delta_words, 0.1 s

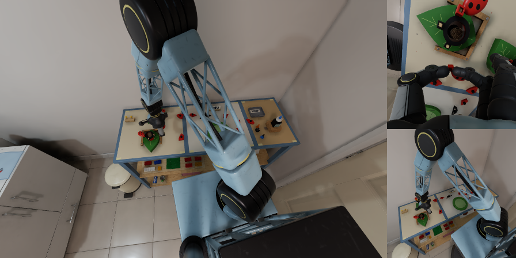R -220 811 531, -5 100 7, -41 -9 91, 5, tips 0 -17 158, 30 95 176, 0 12 161, -30 102 174. Camera 1773, 0 83 55, 100 0 0

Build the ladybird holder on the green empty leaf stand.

R left 26 up 8 near 15 tipnear 1 cw 15 tipright 1 close 5t500506497i500500500m500491495r500506496
